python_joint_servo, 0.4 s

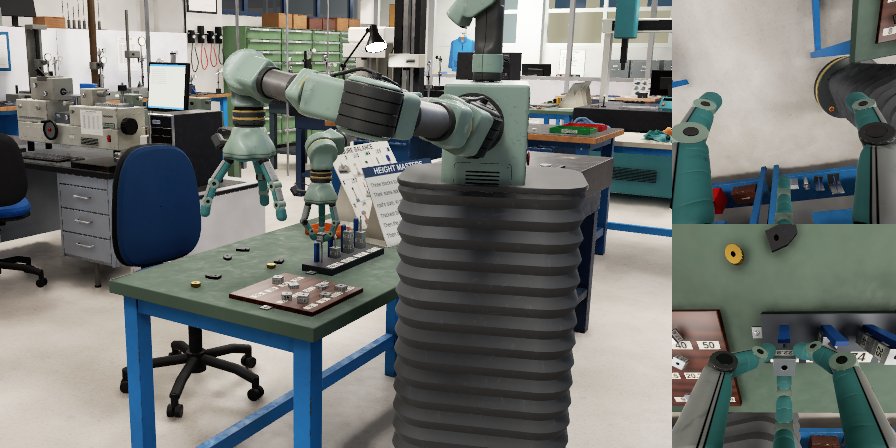R joints 89 52 -112 104 -119 80 -9, 470 -292 88, 0 1 -100, -77 -64 -1, 25, tips 0 -19 147, 17 10 147, -19 11 147. L joints 115 71 -103 106 -121 121 -96, 424 419 304, 0 0 -100, 0 -100 0, 142, tips 0 82 147, 71 -41 147, -71 -41 147. Torso joints 430. Base. Camera -39 1744 582, 22 -95 -22, -97 -22 1
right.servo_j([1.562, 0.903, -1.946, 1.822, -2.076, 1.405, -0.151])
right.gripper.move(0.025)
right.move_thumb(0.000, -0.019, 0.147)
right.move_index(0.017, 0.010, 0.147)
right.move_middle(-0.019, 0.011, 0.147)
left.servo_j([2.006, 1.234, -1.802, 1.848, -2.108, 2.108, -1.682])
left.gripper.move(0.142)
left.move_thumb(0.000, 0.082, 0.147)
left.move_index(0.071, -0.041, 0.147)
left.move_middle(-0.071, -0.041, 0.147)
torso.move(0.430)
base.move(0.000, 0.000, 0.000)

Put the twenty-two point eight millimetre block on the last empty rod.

right.servo_j([1.554, 0.901, -1.946, 1.818, -2.079, 1.398, -0.148])
right.gripper.move(0.010)
right.move_thumb(0.000, -0.011, 0.144)
right.move_index(0.008, 0.005, 0.143)
right.move_middle(-0.010, 0.006, 0.143)
